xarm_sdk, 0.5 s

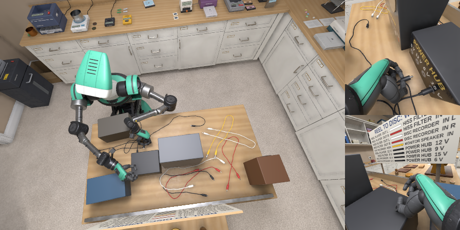R 725 217 119, 2 80 -60, 91 24 34, 11, tips 21 29 105, 17 68 108, 6 43 74, -10 40 66, -21 40 59. L 536 241 29, 48 -25 -84, 1 -96 29, 1, tips 17 -35 107, 20 -56 108, 6 -45 63, -10 -43 55, -22 -42 50. Base. Camera 836 471 1110, -43 0 -90, 10 99 -5
right.set_servo_cartesian([725.4, 216.6, 119.3, 150.5, -46.3, 126.8])
right.set_gripper_position(98)
right.move_thumb(20.7, 29.4, 105.5)
right.move_index(17.0, 67.9, 108.1)
right.move_middle(6.2, 43.1, 73.7)
right.move_ring(-9.7, 40.2, 65.9)
right.move_little(-21.4, 39.5, 59.2)
left.set_servo_cartesian([535.6, 240.6, 28.8, 161.0, -27.1, 9.3])
left.set_gripper_position(9)
left.move_thumb(17.0, -34.6, 106.9)
left.move_index(19.7, -56.3, 107.6)
left.move_middle(6.3, -44.9, 62.6)
left.move_ring(-10.1, -43.5, 55.4)
left.move_little(-22.0, -41.8, 50.5)
base.move(0.0, 0.0, 0.0)

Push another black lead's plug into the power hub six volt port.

right.set_servo_cartesian([726.6, 219.6, 109.0, 150.2, -46.0, 126.9])
right.set_gripper_position(167)
right.move_thumb(11.0, 21.1, 107.7)
right.move_index(16.7, 67.7, 108.0)
right.move_middle(6.2, 43.4, 73.4)
right.move_ring(-9.8, 40.2, 65.8)
right.move_little(-21.2, 39.5, 58.9)
left.set_servo_cartesian([540.7, 240.1, 29.1, 161.2, -25.3, 9.7])
left.set_gripper_position(0)
left.move_thumb(18.9, -44.6, 102.8)
left.move_index(21.5, -42.6, 96.9)
left.move_middle(6.3, -44.9, 62.7)
left.move_ring(-10.3, -43.5, 55.4)
left.move_little(-22.3, -41.6, 50.5)
